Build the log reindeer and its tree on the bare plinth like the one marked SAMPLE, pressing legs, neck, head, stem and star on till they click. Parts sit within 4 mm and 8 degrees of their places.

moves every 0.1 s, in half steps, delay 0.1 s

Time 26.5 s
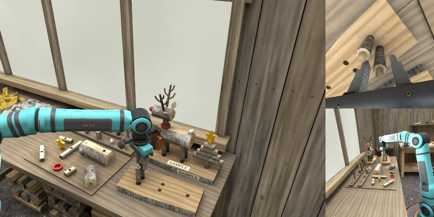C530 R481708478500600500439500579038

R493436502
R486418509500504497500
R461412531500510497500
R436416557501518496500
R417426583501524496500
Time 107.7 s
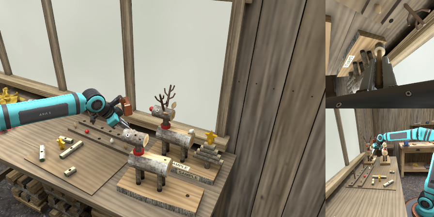C530 R462685520552578533469481593011

R516436478
R532416462
R553408442498498499500
R571410425496498501500
R588424413495498503500
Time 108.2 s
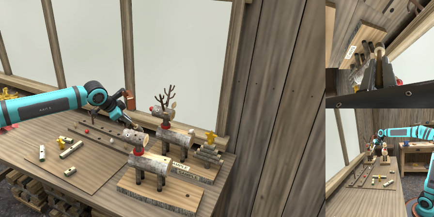C530 R467673514552579533469481593011

R599438409493498502500
R608456406492498504500
R612470407492496506500
R615486407489496509500
R615500407487496512500
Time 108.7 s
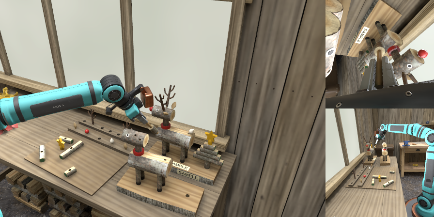C530 R487663497549582531467484593011

R615514409486496516500
R613526409482496519500
R609540410481496523500
R604552408480494527500
R597564410478494530500
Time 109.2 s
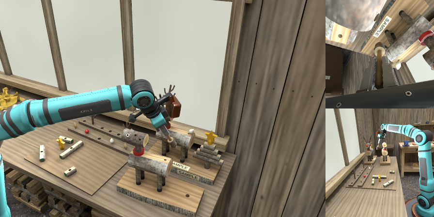C530 R511668479536591522466491593011

R589572409475494533500
R579582408473494537500
R570588407472494539500
R554592409475494537500
R540592419478496534500
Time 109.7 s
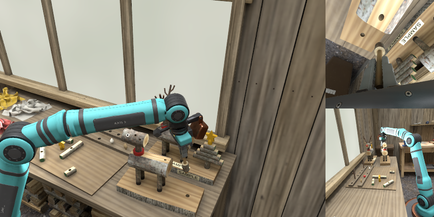C530 R526682463515598509463497593011

R523580438483496526500
R510562459489498517500
R502540479
hold
hold
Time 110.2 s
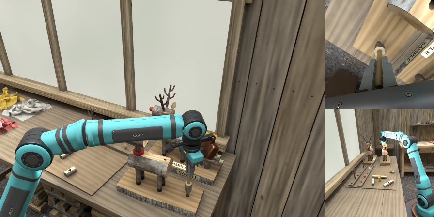C530 R530696453500600500462500592011

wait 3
R498498499
R498504499499500502500
R498508499
R498512499
R498512499
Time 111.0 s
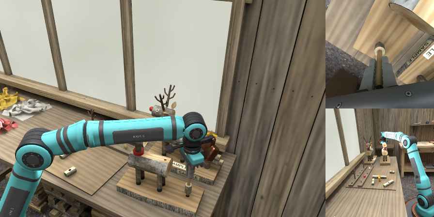C530 R530698453500600500462500592011

R498512499
R498512499
R498512499
R498512499
R498512499
